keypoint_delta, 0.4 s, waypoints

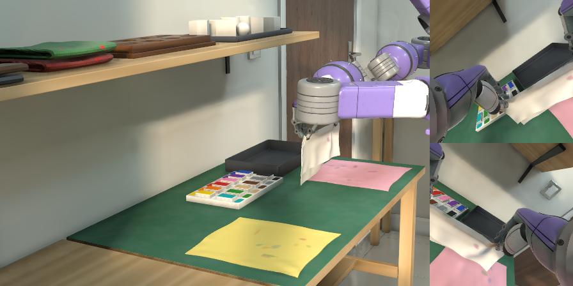R 336 384 1874, -22 97 14, -80 -26 53, 0, tips 13 34 124, 23 45 124, 6 47 125, -11 43 55. L 229 384 1712, -22 97 14, 80 26 -53, 0, tips 15 -32 124, 23 -45 124, 6 -44 124, -10 -43 56. Base. Camera 544, -1 23 97, 100 3 0

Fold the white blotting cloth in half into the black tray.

R500500499500501501500501501t508542476i492482490m497480486r500500500 L499500498t503474490i495510495m498509494r500500500 B512448501
